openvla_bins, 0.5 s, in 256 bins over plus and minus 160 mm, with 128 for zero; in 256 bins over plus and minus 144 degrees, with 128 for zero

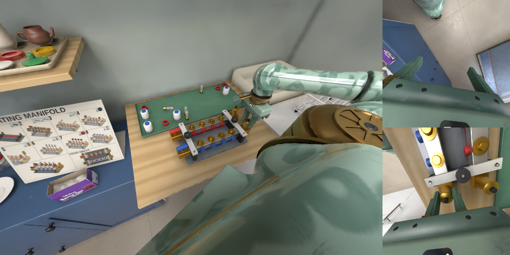R 243 -21 562, 1 65 76, -35 -71 61, 29. L -446 394 44, -1 64 76, -31 73 -61, 110. Base. Head -42 50. Camera 1410, 0 -64 -77

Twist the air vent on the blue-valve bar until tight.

128 128 128 128 128 128 101 128 128 128 128 128 128 255 128 128 128 128 128
